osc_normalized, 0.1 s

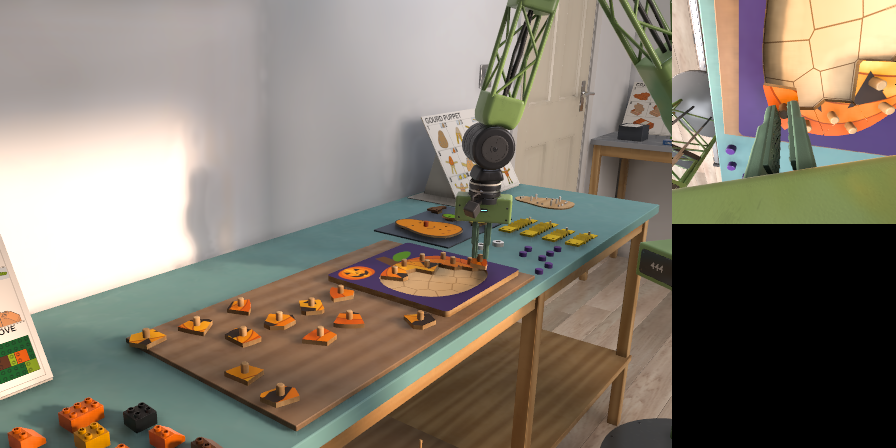R 592 -128 50, 0 0 -100, 85 -53 0, 11. Base. Camera 1265 1012 497, -29 -92 -28, -96 30 0

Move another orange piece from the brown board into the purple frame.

[-0.001, -0.001, -0.023, 0.000, 0.000, 0.000, 0.85, 0.000, 0.000, 0.000]
